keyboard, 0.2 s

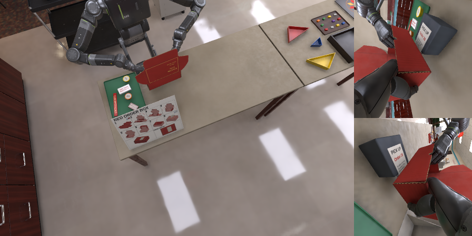R -275 1178 747, 26 80 -54, 90 0 44, 4, tips 14 37 124, 21 56 124, 4 56 124, -12 57 121, -27 57 109. L -56 1179 864, 28 79 -54, 89 1 46, 5, tips 13 -35 124, 21 -55 125, 4 -56 125, -12 -57 121, -27 -57 110. Base. Camera 1309, -3 94 35, 100 3 0

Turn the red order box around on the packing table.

R> x4 L> x5 little -1 0 0 B 19 36 -1.1
